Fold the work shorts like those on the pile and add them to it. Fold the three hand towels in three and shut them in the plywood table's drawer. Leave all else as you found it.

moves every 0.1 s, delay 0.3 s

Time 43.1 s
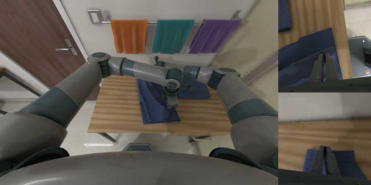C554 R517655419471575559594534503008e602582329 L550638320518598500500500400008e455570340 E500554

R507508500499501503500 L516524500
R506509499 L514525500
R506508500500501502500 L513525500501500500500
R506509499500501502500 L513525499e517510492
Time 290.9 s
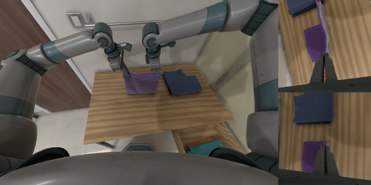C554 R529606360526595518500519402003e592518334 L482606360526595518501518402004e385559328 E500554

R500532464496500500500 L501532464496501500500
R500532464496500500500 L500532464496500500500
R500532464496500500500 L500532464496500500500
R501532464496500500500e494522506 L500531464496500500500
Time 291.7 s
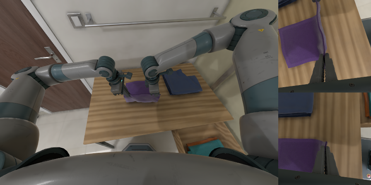C554 R529629336526596510500511401003e590532339 L482629336526596510501510401004e381575322 E500555

hold
R501500498499500501500
R501499499
hold
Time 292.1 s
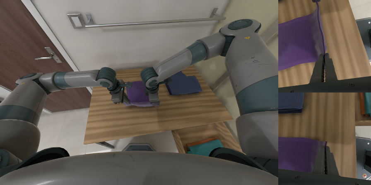C554 R529637329526596508500508400003e588539340 L482637328526596507501508400004e381582319 E500554

hold
hold
hold
R501499500 L501499500
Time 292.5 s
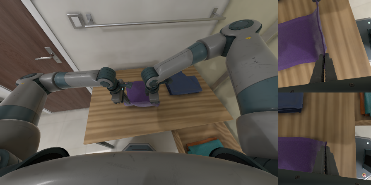C554 R529637328525596507500507400003e589539340 L482637328526596507501507400004e381582319 E500554

hold
hold
hold
hold
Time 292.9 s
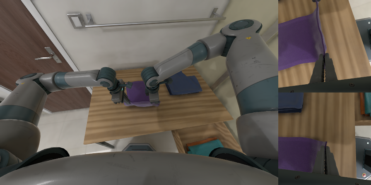C554 R529636329525596507500507400003e589539340 L482637328526596507501507400004e381582319 E500554

R502508492499499500500 L502508490498499500500
R504518485498498500500 L503517482497498500500
R505525479497497500500 L505525475497498500500
R506526478497497500500 L505525474497498500500
R505524478497497500500 L505525474497497500500
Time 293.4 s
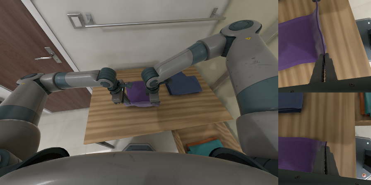C554 R530638328525596507501507400003e589539340 L483638327526596506501506400004e381582319 E500554

R504523479497498500500 L504523475
R504522479497498501500 L504522476498498501500
R504523480498498501500 L504522476498498501500
R504522480498498501500e499520499 L504522476497498501500
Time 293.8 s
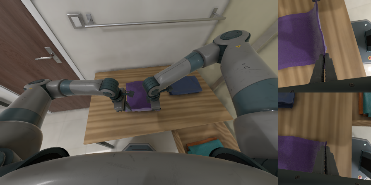C554 R531647321525597505504504400003e588547340 L484647319526597504504503400004e382590317 E500554

R504522480498498501500e497519499 L504522477498498501500
R503521481 L503521478498498501500
R503520481499499501500 L503520480
R503519483499499501500 L503519481499499501500
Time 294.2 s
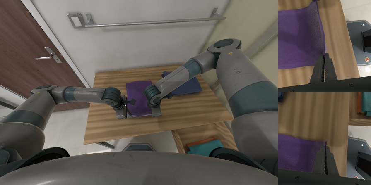C554 R533655314525597503507501400003e588554340 L485655311525597502506501400004e384597314 E500554

R503519483 L504519481500499501500
R503519483500499501500 L504519481500499501500
R503518483500499501511 L503518482500499501510
R502512487 L502512486500499501509
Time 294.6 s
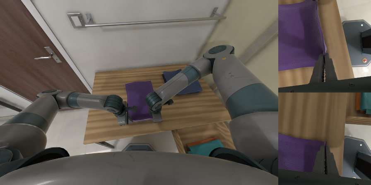C554 R534662308524597502508500400003e588561340 L486662304524597502508500400004e387603312 E500554

R502506491500499501518 L501506490500499501519
R501501494 L501500494
R501499495500500500513 L501499495500500500513
R501498496 L501498496
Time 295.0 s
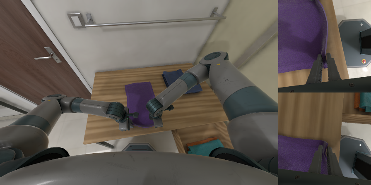C554 R535667303523597502509500400026e587568339 L487667299522597502509500400019e389609309 E500554

R500497496500500500500 L501497496
R500492497499500501500 L500492497499500501500
R500486499498500503500 L500486499498500503500
R501482501497500504500 L500482501497500504500e510486517
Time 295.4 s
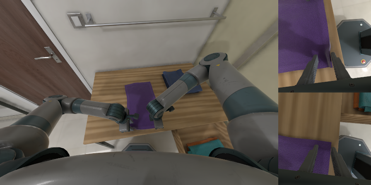C554 R535667302522597502509500400040e587569339 L488667297522597502509500400040e389610308 E500554

R501481503497500504508 L500481503497500504508
R500484511498500504500 L499484511498500504500
R498487520500500505507 L498487519500500505515
R497489526501500505500 L497489526501500505500
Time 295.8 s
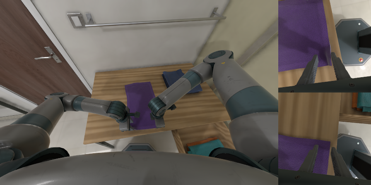C554 R535663302519598500509498400040e590566339 L487663297519598500509498400040e392608311 E500555

R498491529502500505508 L497490529501500505507
R498491529502500505500 L497491530501500505500
R498491529502500505500 L496492529502500505500
R498496530501500505500e515489494 L496496529501501505500
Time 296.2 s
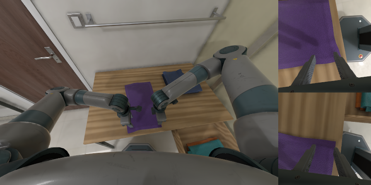C554 R534659309514599499509498400063e597560337 L487659304514599499509498400062e394603317 E500554

R498501530501500505500e512491495 L497501530501500505500
R497505531500500505500e512496495 L497505531500500505500
R497506530500500505500 L497506530500500505500
R497506531500500505500 L496506531500500505500
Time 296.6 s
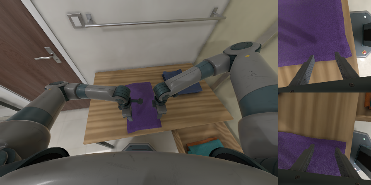C554 R533657319508600501509500400063e603555335 L485657315508600500509500400062e396597321 E500554

R497506528500500505500 L497506528500500504500
R498503520 L498504519500500503500
R499501510 L499501509
hold
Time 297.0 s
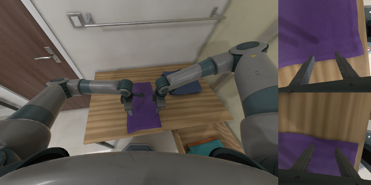C554 R532659330502600500509500400063e606554333 L484659326502600500509500400062e398594324 E500554

hold
hold
hold
R499509497500499500500 L500509495500498500500
